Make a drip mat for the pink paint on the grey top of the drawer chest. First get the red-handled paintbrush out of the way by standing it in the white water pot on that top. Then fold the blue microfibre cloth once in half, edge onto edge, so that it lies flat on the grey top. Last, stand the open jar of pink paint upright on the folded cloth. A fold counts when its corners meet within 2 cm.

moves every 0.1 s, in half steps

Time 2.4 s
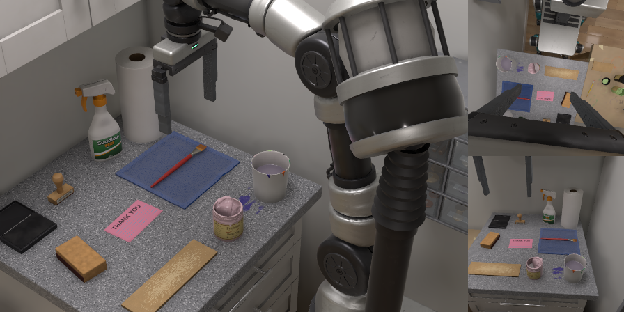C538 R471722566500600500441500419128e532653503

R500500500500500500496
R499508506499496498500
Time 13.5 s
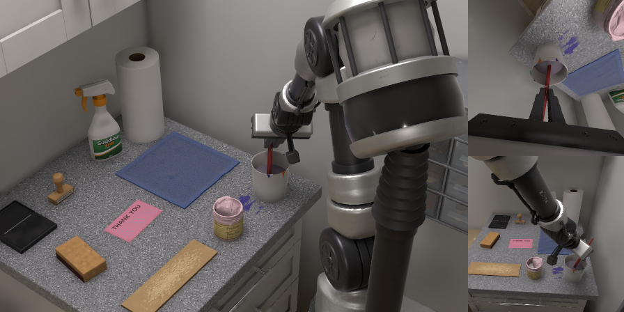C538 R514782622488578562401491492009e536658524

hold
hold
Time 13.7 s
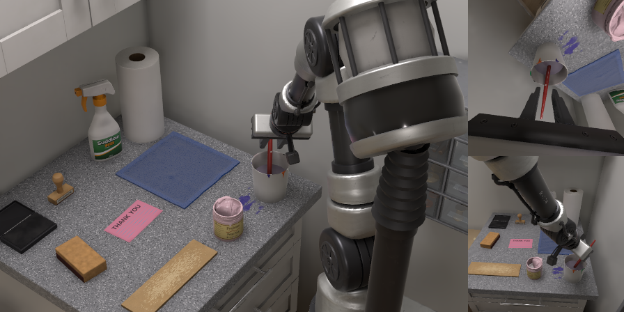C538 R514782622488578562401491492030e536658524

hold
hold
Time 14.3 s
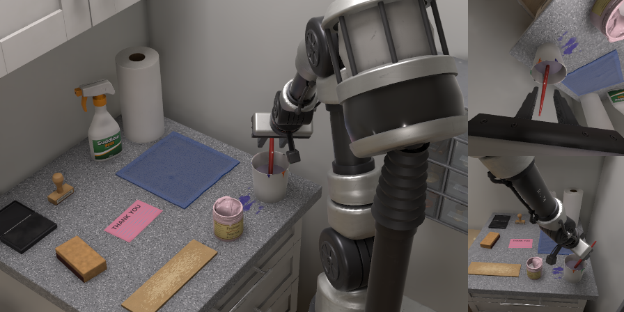C538 R514779620487578562401491491040e537657520

R465460482481472486500
R447484506472458478500
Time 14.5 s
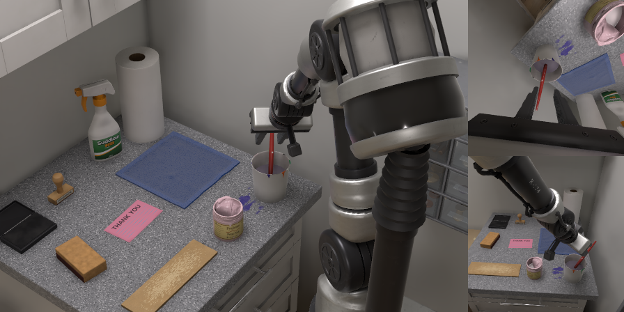C538 R512775617485580558401493485040e537655517

R438498521465450475500
R434510531464446473500
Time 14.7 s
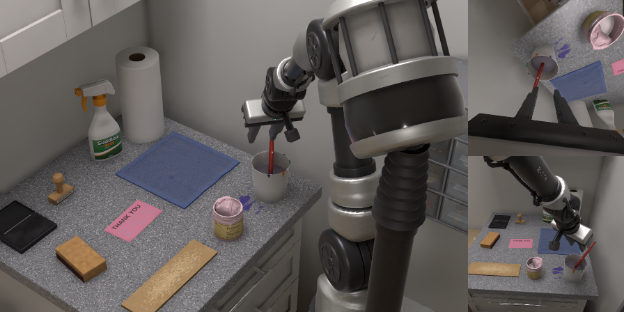C538 R507774619484586548404498472040e536656520

R434516538464446473497
R436528541465448475500
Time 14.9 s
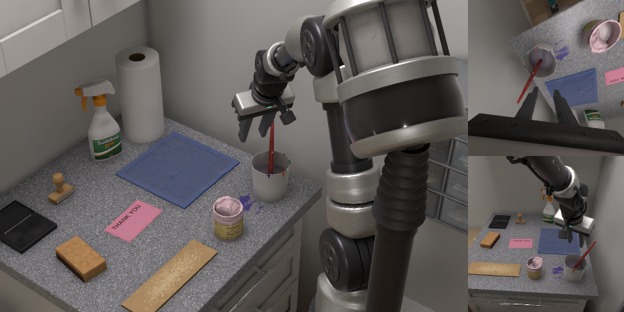C538 R502775622485592536409501458037e534660527

R440540548468452476500
R446560556470456479500
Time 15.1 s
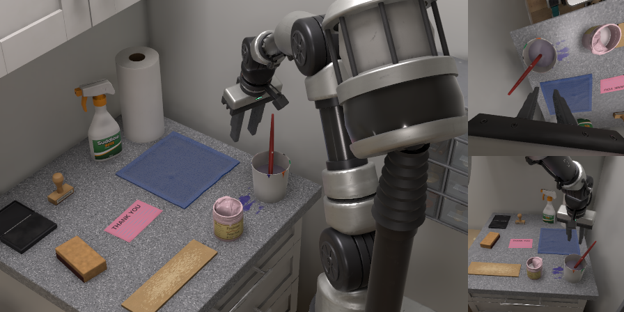C538 R497778625487596525417503445037e531665536

R451576565473460480495
R455594574476462482500
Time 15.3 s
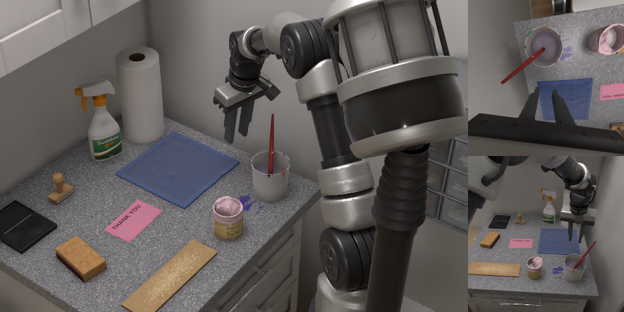C538 R493784630490598515424502435032e527674546

R461606580479466482500
R464610578481470486500
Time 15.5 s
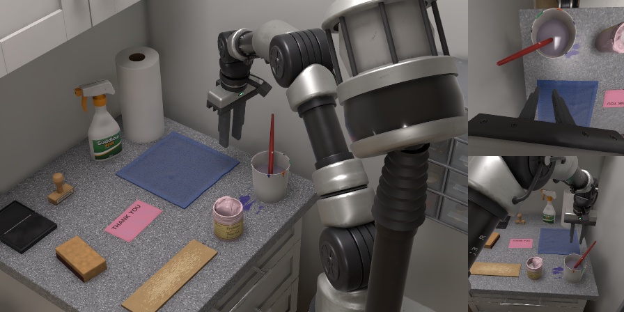C538 R489792637494600507431501427032e523686557

R471608569485476488500
R479590549490484492500
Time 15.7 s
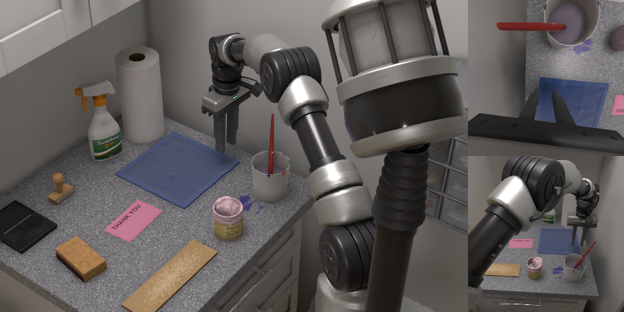C538 R487801643498600501437500422032e519701565

R490566528497492495497
R496536512500496500500
